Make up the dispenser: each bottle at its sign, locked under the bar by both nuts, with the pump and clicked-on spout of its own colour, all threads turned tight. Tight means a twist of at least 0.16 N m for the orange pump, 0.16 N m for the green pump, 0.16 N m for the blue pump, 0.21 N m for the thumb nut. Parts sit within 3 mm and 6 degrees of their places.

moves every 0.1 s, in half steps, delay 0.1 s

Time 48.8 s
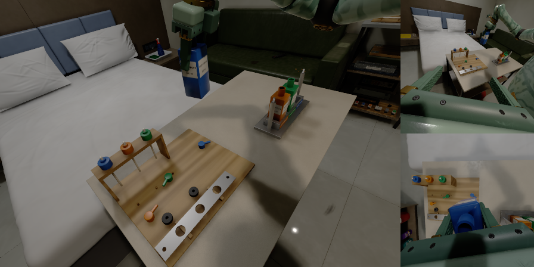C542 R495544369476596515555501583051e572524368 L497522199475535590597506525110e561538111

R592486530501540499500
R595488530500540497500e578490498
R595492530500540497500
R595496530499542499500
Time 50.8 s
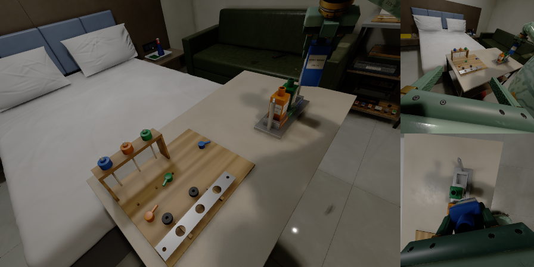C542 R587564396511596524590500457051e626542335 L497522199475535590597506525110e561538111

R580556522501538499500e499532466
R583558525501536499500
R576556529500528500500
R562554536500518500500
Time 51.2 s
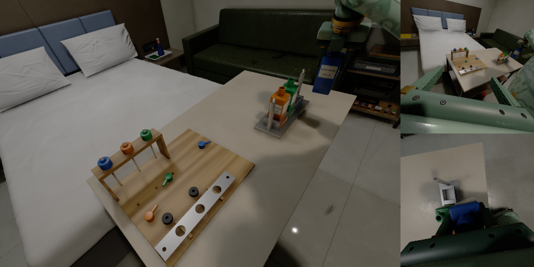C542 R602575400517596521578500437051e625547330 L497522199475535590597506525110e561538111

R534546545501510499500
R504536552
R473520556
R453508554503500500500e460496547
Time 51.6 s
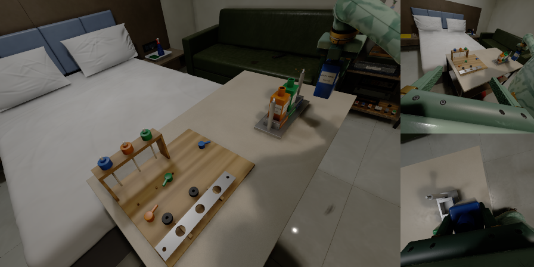C542 R607585409519596519573499432051e619552331 L497522199475535590597506525110e561538111

R448500547e459494544
R456500539e468492538
R474498522e483494522
hold
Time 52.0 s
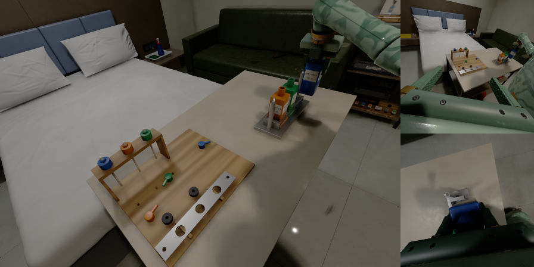C542 R598586419519596520573499432051e611550341 L497523199475535590597506525110e561538111

hold
hold
R486512512
R474524522
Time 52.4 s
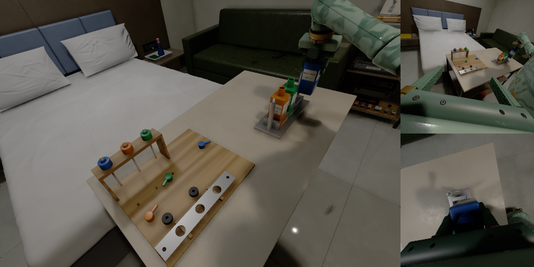C542 R597586419519596520573500432051e610550342 L497522199475535590597506525110e561538111

R466530528
R467532527
R475532521
R484526512
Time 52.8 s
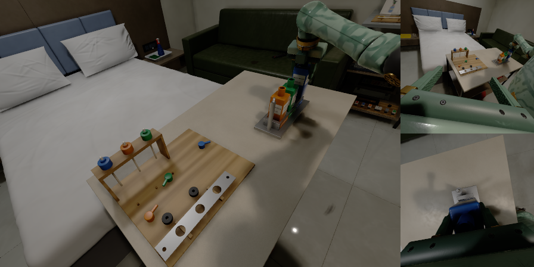C542 R591592425519596520573499432051e606549346 L497522199475535590597506525110e561538111

R493516505
hold
hold
R500498500
hold
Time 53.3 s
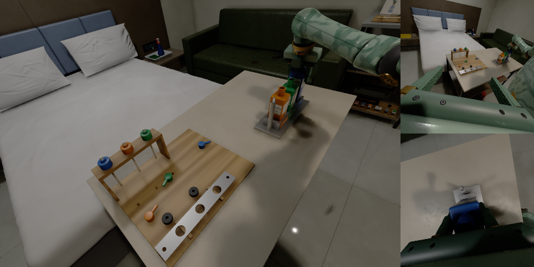C542 R590595426519596520573500432051e604550347 L497522199475535590597506525110e561538111

R500502500500498500500
R503506500
R503508500499498501500
R501508499
R500508500
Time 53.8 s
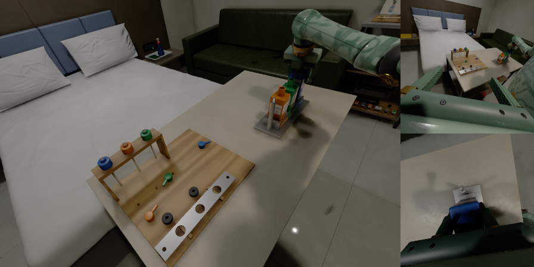C542 R590597426518596520574500433051e604550346 L497522199475535590597506525110e561538111

R500510500
R500510500
R500510500
R500512500
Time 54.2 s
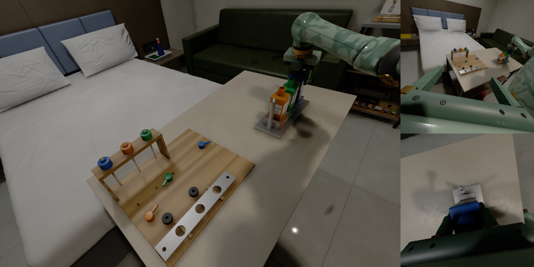C542 R590599426518596520574500433051e604550346 L497522199475535590597506525110e561538111

R500512500
R500510500
R501510499
R500510500
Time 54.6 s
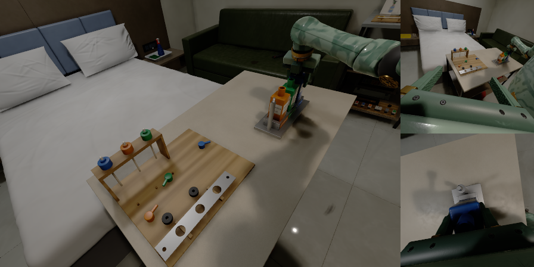C542 R590602426518596520574500433051e603550346 L497522199475535590597506525110e561538111

R500512500
R500510500
R501510499
hold
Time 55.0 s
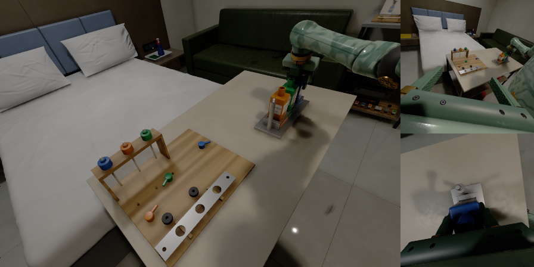C542 R590604426518596520574500433051e603551346 L497522199475535590597506525110e561538111

R500502500
hold
hold
R500498500500500500510
R500498500500500500507
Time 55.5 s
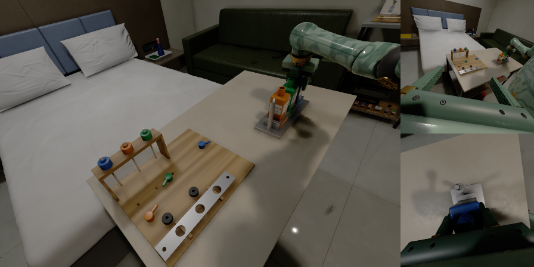C542 R590605426518596520574500433051e603551346 L497522199475535590597506525110e561538111

hold
hold
R501496499
R500478497
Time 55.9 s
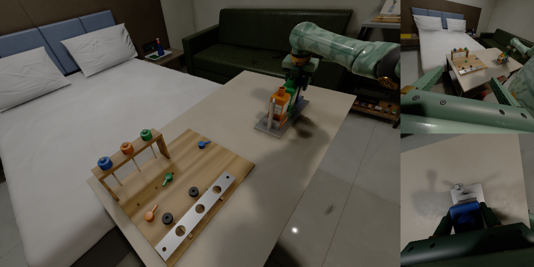C542 R590605426518596520574500433058e603551346 L497522199475535590597506525110e561538111

R497456494
R494436492
R494424492e499496504
R493418490
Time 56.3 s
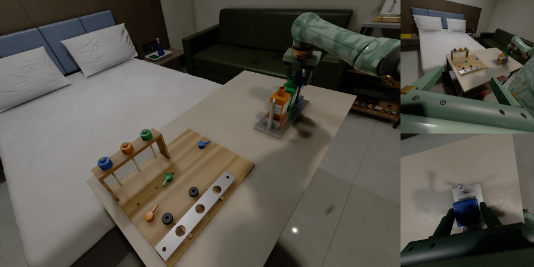C542 R589596425518596520574500433058e604550346 L497522199475535590597506525110e561538111

R488418486
R472424469500500500500
R453434451500500503500e513494498
R436462433502498507500e541480494
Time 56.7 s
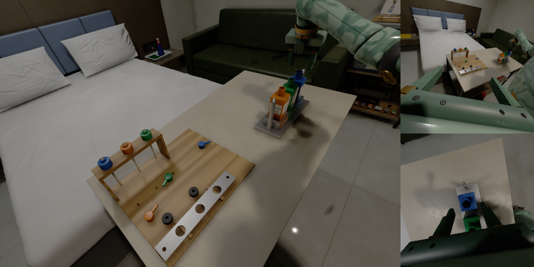C542 R586580421518596521574500433058e604549347 L497522199475535590597506525110e561538111

R429490421502498510500e550478487
R424512414499500513500e533494482
R421520414498500514500e513508482
R421524414495498514500e502516483
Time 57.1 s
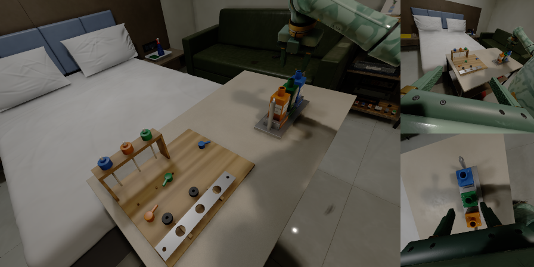C542 R569576404511597523574507434058e612547343 L497522199475535590597506525110e561538111

R423524415492498514500e497516486
R423524415492500514500e493514490
R423526415492500512500e488514495
R423526413491500510500e482514499
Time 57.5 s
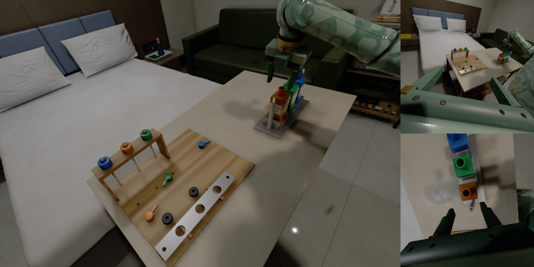C542 R555580389503598521574512434058e612550341 L497522199475535590597506525110e561538111

R423526413489498509500e475514504
R424526414489498509500e471512508
R426526415489500506500e464512510
R424528414487500505500e455512513
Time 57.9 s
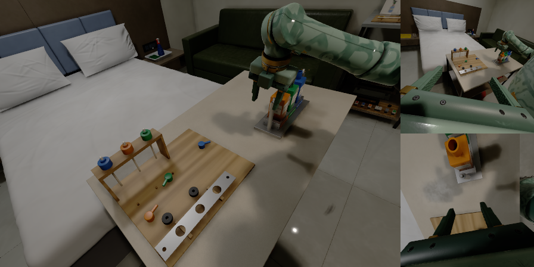C542 R538586369497599514574512434058e605553342 L497522199475535590597506525110e561538111

R424528414489500503500e448514515
R427528414490500502500e441514514
R427528414489500500500e435514511
R429528415490500499500e428514507
